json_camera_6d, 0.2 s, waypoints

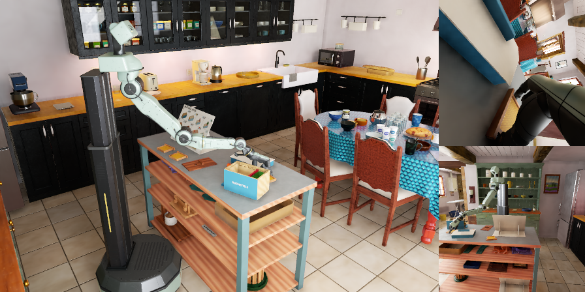R 281 188 2111, 24 97 -7, 87 -19 46, 61, tips 20 0 149, 20 110 150, 8 52 82, -13 49 73. Base. Camera 1007, -1 -92 -39
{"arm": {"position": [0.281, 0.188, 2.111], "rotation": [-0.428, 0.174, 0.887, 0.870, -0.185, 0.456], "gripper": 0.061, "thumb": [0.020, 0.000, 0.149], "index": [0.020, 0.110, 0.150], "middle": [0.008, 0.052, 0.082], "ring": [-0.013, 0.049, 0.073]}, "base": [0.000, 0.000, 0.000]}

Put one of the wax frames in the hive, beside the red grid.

{"arm": {"position": [0.280, 0.187, 2.110], "rotation": [-0.428, 0.174, 0.887, 0.870, -0.185, 0.456], "gripper": 0.046, "thumb": [0.021, 0.028, 0.149], "index": [0.021, 0.083, 0.149], "middle": [0.008, 0.052, 0.079], "ring": [-0.013, 0.050, 0.071]}, "base": [0.000, 0.000, 0.000]}
